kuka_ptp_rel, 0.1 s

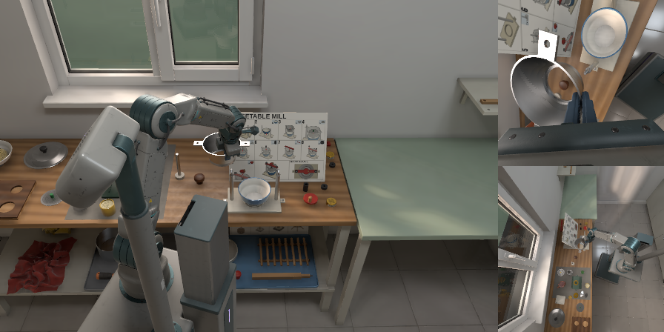R joints 94 19 -15 108 28 47 -164, -33 -498 268, 19 -25 -95, -57 76 -31, 4. Torso joints 498. Base. Camera -438 613 1272, 21 -72 -67, -96 -29 1

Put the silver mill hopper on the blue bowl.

PTP_REL {A1 2.45, A2 1.37, A3 -0.44, A4 -2.00, A5 0.52, A6 1.63, A7 -2.58}
GRIP(0.4)
